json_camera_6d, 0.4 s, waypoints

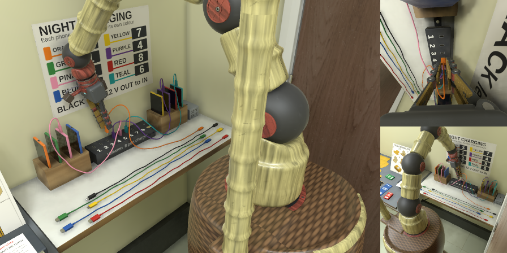R -298 -13 1154, 14 72 67, -71 -40 58, 14. Base. Camera 695, 0 -86 -51
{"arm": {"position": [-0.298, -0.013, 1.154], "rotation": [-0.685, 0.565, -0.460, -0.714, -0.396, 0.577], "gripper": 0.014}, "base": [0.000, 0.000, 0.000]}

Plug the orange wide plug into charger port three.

{"arm": {"position": [-0.298, -0.001, 1.160], "rotation": [-0.685, 0.563, -0.462, -0.715, -0.401, 0.573], "gripper": 0.008}, "base": [0.000, 0.000, 0.000]}
